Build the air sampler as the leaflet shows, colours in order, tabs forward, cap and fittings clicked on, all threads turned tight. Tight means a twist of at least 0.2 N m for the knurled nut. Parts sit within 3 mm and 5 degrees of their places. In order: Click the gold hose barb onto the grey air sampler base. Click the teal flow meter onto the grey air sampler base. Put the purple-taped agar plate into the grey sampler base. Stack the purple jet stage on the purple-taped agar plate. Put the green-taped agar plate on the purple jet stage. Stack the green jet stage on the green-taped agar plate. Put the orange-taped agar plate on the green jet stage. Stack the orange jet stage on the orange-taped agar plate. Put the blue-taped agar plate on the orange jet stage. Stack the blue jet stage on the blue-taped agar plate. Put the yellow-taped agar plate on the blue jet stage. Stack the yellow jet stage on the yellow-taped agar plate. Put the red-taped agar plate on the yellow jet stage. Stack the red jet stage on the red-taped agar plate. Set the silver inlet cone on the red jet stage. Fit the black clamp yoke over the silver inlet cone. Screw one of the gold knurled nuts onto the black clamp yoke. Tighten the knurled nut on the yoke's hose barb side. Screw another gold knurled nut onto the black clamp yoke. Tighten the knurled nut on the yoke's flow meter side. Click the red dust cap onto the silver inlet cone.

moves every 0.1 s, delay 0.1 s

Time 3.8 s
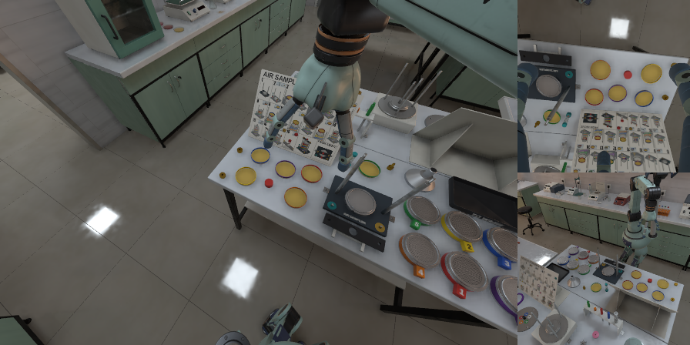C557 R525566314501600498439502580142t500418647i571541647m429541647e536511229 E552557

hold
B502500504
B508501515
B517502530
B525504543
B531505554
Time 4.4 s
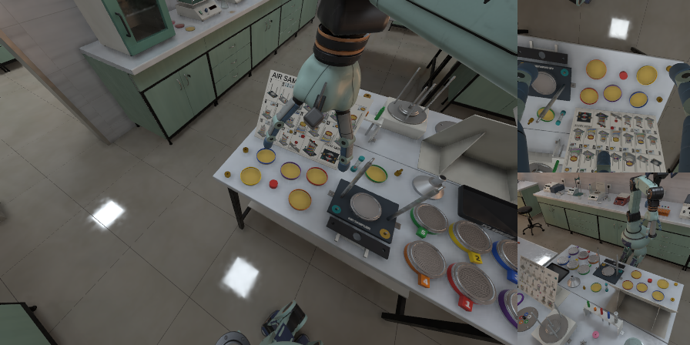C557 R525566314501600498439502580142t500418647i571541647m429541647e536511229 E552557

B536506564
B539506570
B540507571
B539507570
B537506567
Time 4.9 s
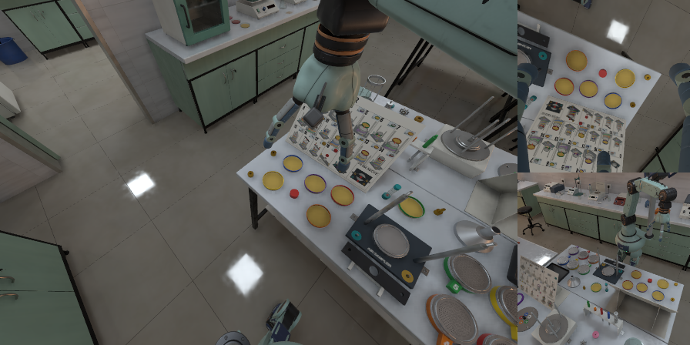C557 R525566314501600498439502579142t500418647i571541647m429541647e535511228 E552557

B534506560
B528505550
B521503538
B513501524
B505501510
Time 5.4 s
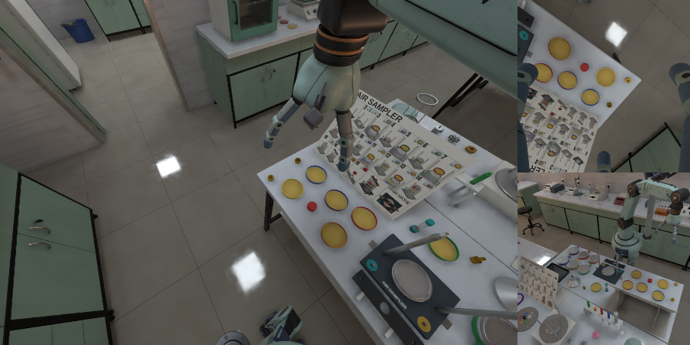C557 R525566314501600498439502579142t500418647i571541647m429541647e536511229 E552557

hold
hold
hold
hold
hold
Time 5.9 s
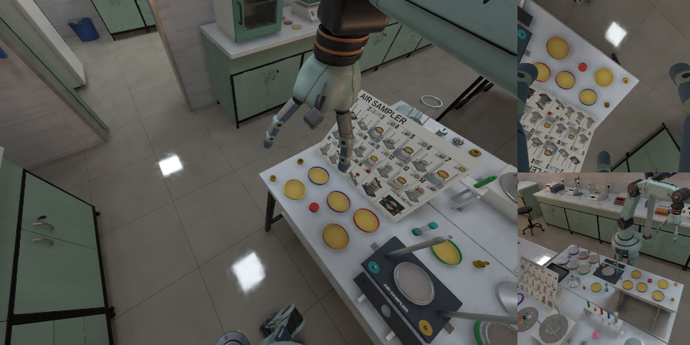C557 R525566314501600498439502579142t500418647i571541647m429541647e536511229 E552557

hold
hold
R505497498501500501500t500512500i490494500m510494500
R513495496502500501500
R526494492t500511500i491495500m509495500
R537496490t500507499i491495499m509495499
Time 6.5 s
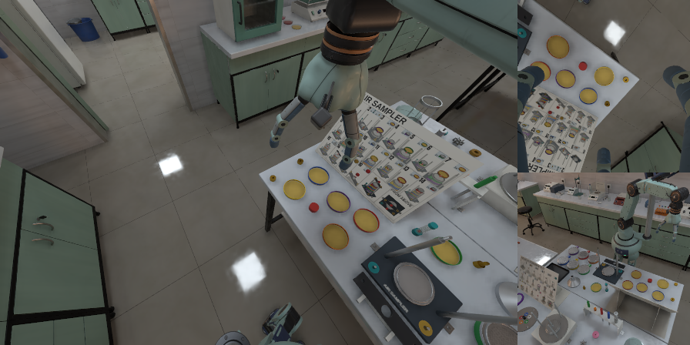C557 R527565313500600500439500579129t500427647i563536647m437536647e538510227 E552557

R545499488t500506500i491495500m509495500
R549502486t500505500i491495500m509495500
R550506486t500506500i490494500m510494500
R550511486500501499500t500507500i490494500m510494500
R548516487t500508500i490494500m510494500
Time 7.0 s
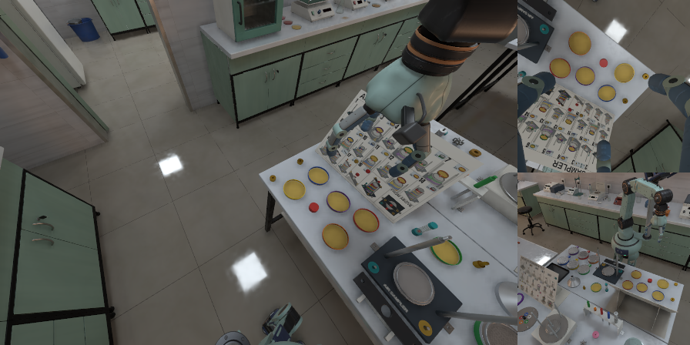C557 R552565307499600500439500579104t500437647i551529647m449529647e543508220 E552557

R546520488t500508500i490494500m510494500
R545524488t500508500i490494500m510494500
R543528488t500508500i490494500m510494500
R541531489500501499500t500508500i489494500m511494500
R540532490t500511500i489494500m511494500
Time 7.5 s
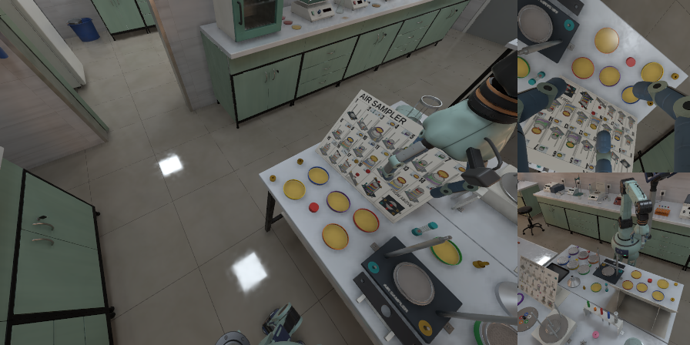C557 R577577299499600500440500580073t500449647i536521647m464521647e548508217 E552557

R539533490t500512500i489494500m511494500
R539534490t500512500i495497500m505497500
R540533489t500512500i495497500m505497500
R540532489t500513500
R541531489t500502499i494497498m506497498
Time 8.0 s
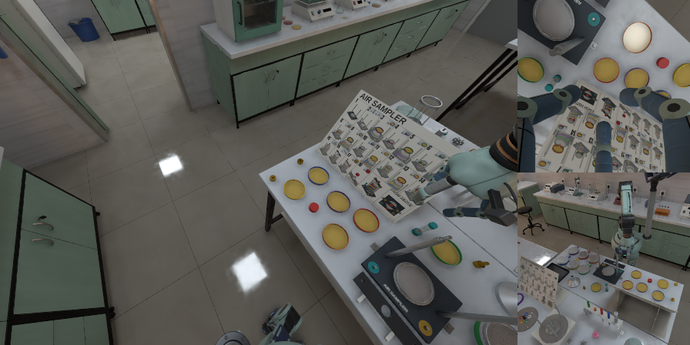C557 R599595293499600500440500580044t500466647i524514647m476514647e555511221 E552557

R542528490t500504500i499499500m501499500
R544526489t500503500
R545525489
R546524489
R546524488
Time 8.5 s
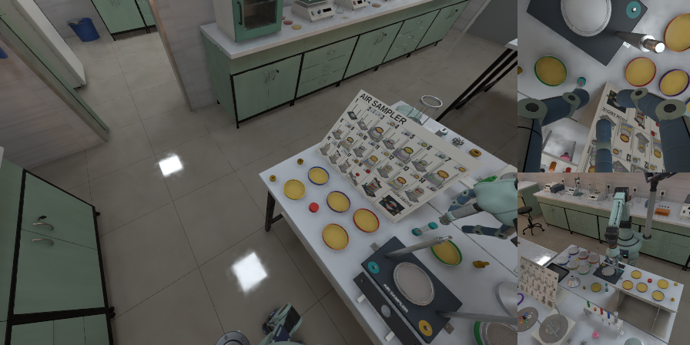C557 R622611287499600500440499580034t500474647i521512647m479512647e567518227 E552557

R545524488
R544524488
R543526488
R542528488500499498500
R542530488
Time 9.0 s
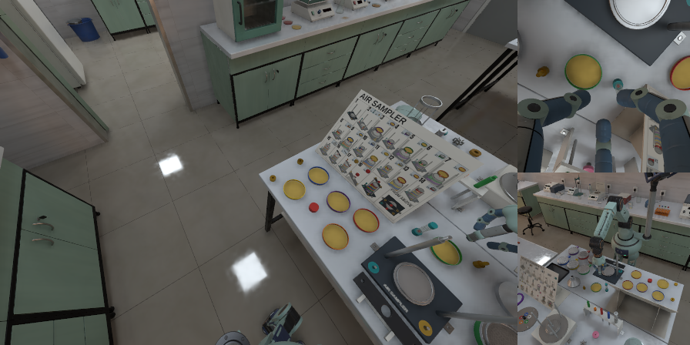C557 R647624280499600500440499580033t500475647i521512647m479512647e583529231 E552557

R541530488
R540532488
R539533488
R536533489
R532530491
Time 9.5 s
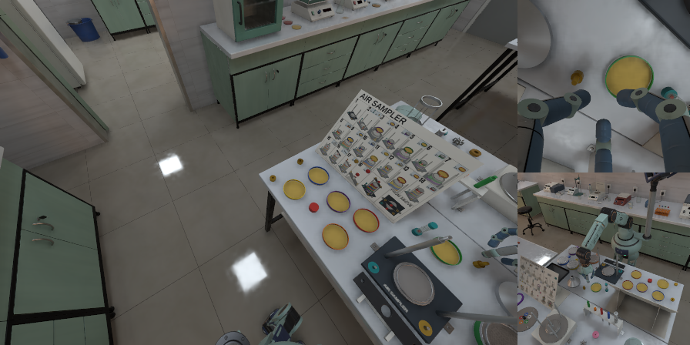C557 R670642273500600500440500580033t500475647i521512647m479512647e600547233 E552557

R522524494
R513517496
R506509498
hold
R500500501500499500500
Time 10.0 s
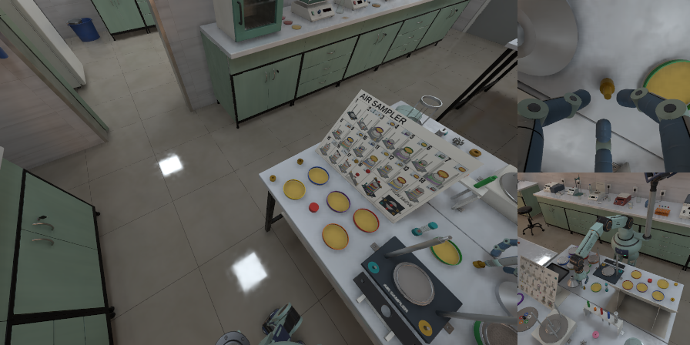C557 R680653270500600500440500580033t500475647i521512647m479512647e608560233 E552557

hold
R500500500500500500500
E498500
E484500
E457500
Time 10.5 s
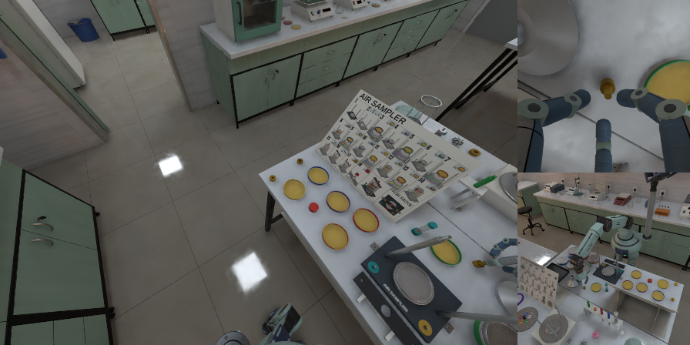C557 R680653271500600500439500579033t500475647i521512647m479512647e608560233 E552557

E423499
E392499
E369498
E358498
E360499
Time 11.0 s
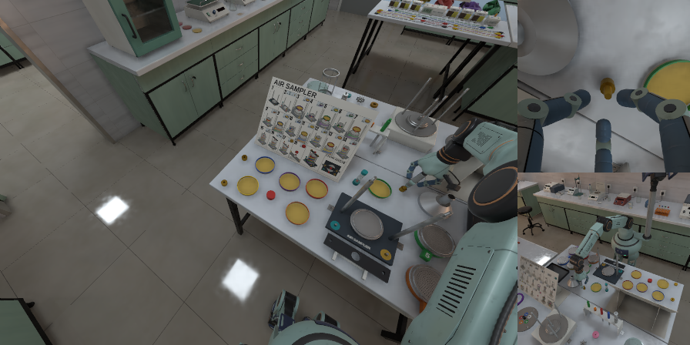C556 R640653353500600500408500540033t500475647i521512647m479512647e594560285 E523556

E374499
E399499
E433499
hold
hold
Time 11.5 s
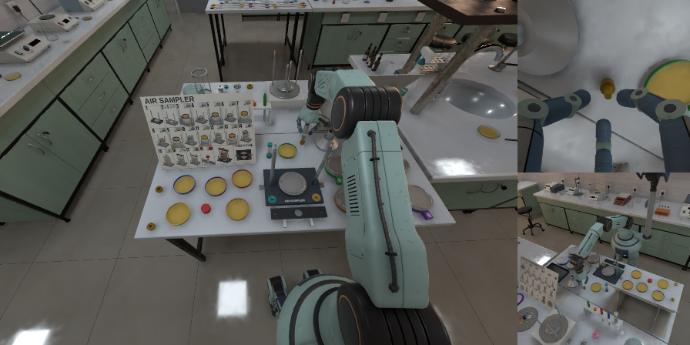C556 R551653410500600500401500483033t500475647i521512647m479512647e550560329 E490556

hold
hold
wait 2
R500501499
R500506497
R499511495
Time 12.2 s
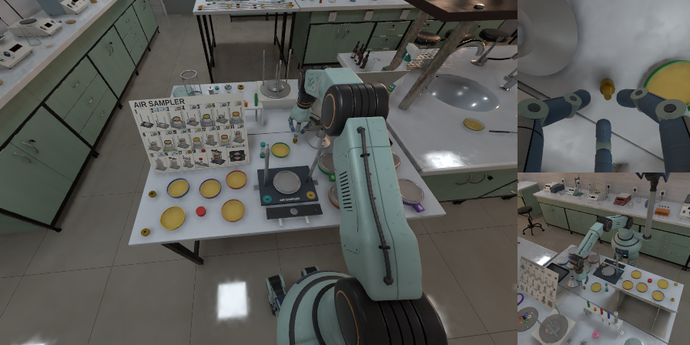C556 R546654411500600500402500480033t500475647i521512647m479512647e547560330 E488556

R499518496
R500521499t500505500i495497500m505497500
R500519500
R500513500t500505500i495497500m505497500
R500507499t500505500i495497500m506497500
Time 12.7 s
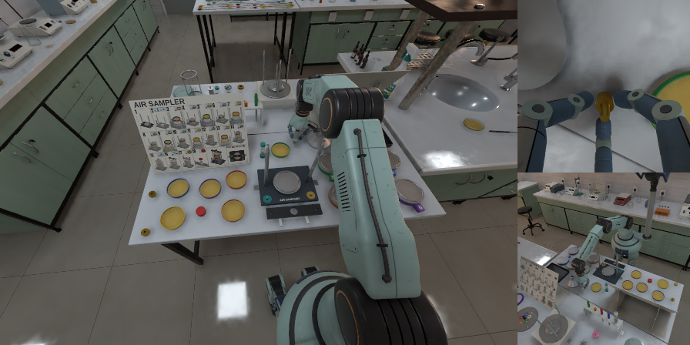C556 R545663410500600500402500480025t500479647i518510647m482510647e547563331 E488556

Rt500505500i495497500m505497500
Rt500505500i495497500m506497500
Rt500501500i498499499m503499499
Rt500512494i483491490m517490490
Rt500523485i470483476m531483476
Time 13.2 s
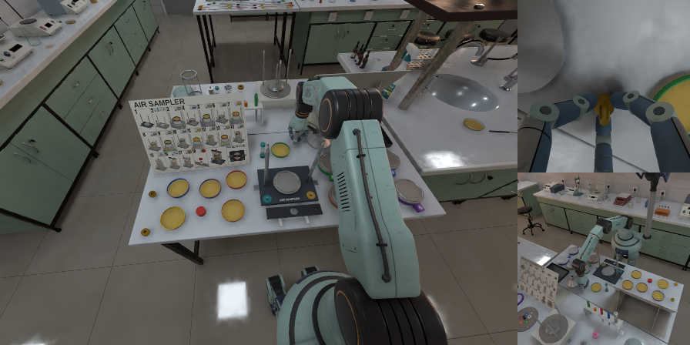C556 R545664410500600500402500480018t500483647i515508648m485508648e547564331 E488556

R500499500t500531478i462479465m538479465
R501491499t500530480
R503483495t500528481m536480467
R508481482i463478466
R513482470
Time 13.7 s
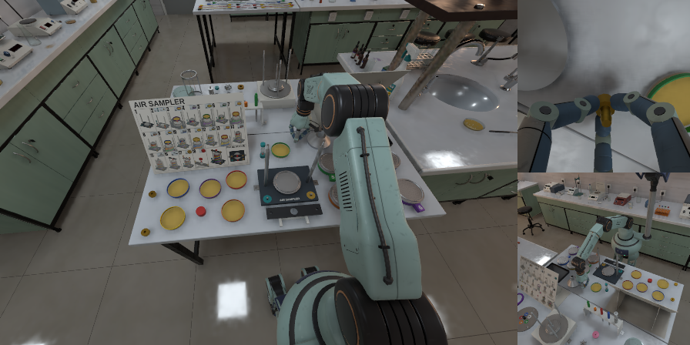C556 R546660408500600500402500480013t500486645i514508647m487506646e547561330 E488556

R517482462
R520482457
R521482455m537481468
R521484454
R521485454
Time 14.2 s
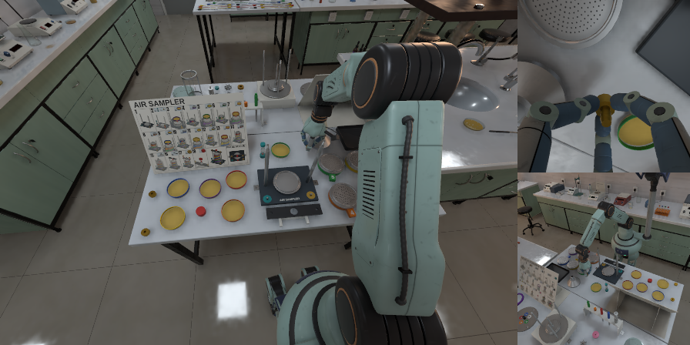C556 R556650386500600501402500480013t500486645i514508647m487506646e551538317 E488556

R521486453499499500500
R521488453
R521489453
R519492453
R515495451t500527482i463477466m537482468
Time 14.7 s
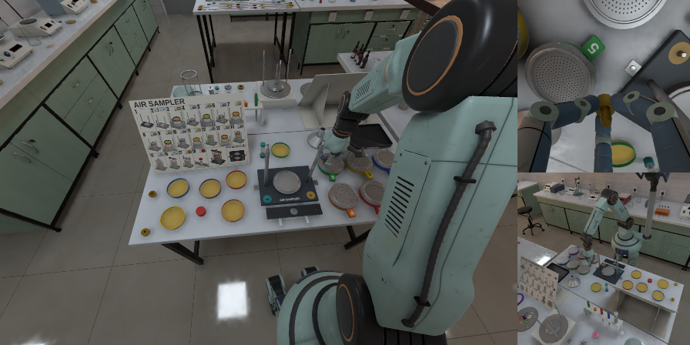C556 R568643360499600501402500479013t500486645i514508647m487506646e555521299 E488556

R505498451
R494500451499500499500
R480503457
R469507467
R466514485499501500500
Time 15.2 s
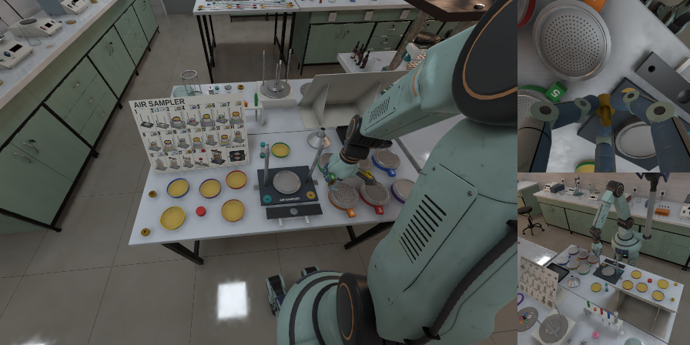C556 R564643334500600501402500479013t500486645i514508647m488507646e553512283 E488556

R470521501
R480521508
R490516508
R496509504
hold
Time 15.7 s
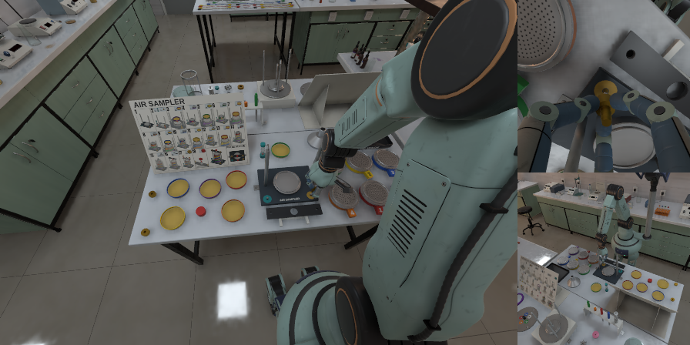C556 R553653334500600500402500480013t500486645i514507647m488507646e549515289 E488556

hold
hold
R498507502
R497514503i462479465m537482468
R498514502
